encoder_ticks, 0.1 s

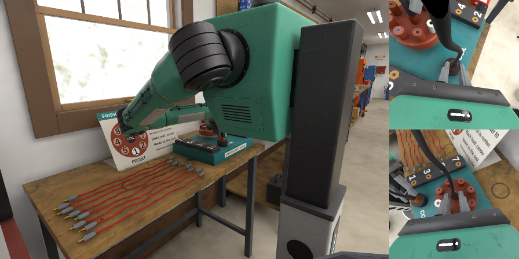R joints 78 79 -101 103 129 -46 -76, 527 -367 167, 19 68 -71, 97 -26 2, 23. L joints 62 -3 -96 100 39 -56 37, 391 -288 124, 17 -63 -76, -96 -27 1, 23. Torso joints 774. Base. Camera -236 604 446, 66 -71 -26, -74 -67 -3
2941,2944,903,3221,3513,1521,1186,23,2758,2015,958,3181,2495,1414,2465,23,774,0,0,2048

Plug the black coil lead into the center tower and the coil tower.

2943,2946,905,3221,3513,1517,1186,23,2761,2019,960,3188,2498,1411,2465,29,774,0,0,2048
